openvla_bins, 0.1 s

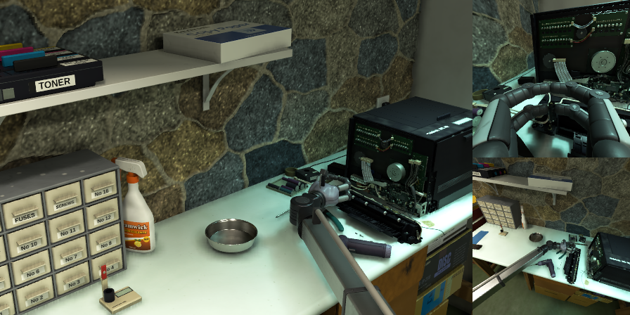R 331 80 1862, 58 -30 76, 82 22 -54, 0, tips 18 -8 130, 18 5 130, -18 12 130, -18 -12 131. Camera 860, 1 -93 -38

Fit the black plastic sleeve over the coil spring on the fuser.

127 127 129 128 128 128 0 128 128 128 128 128 128 128 128 128 128 128 128
